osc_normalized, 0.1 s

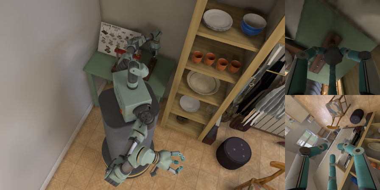R 87 -539 622, 78 -27 -56, 26 96 -11, 30, tips 0 -23 147, 20 11 147, -20 11 147. L 470 618 128, 0 0 -100, 94 35 0, 47, tips 0 31 145, 27 -15 146, -28 -16 146. Base. Camera -256 -749 1713, 23 50 -84, 94 -34 6

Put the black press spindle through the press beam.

[0.000, 0.000, 0.000, 0.000, 0.000, 0.000, 0.57, 0.000, 0.000, 0.000, 0.000, 0.000, 0.000, 0.000, 0.000, 0.000, -0.001, 0.005, 0.021, 0.000, 0.000, 0.000, 0.55, 0.000, 0.000, 0.000, 0.000, 0.000, 0.000, 0.000, 0.000, 0.000, 0.000, 0.000, 0.000]
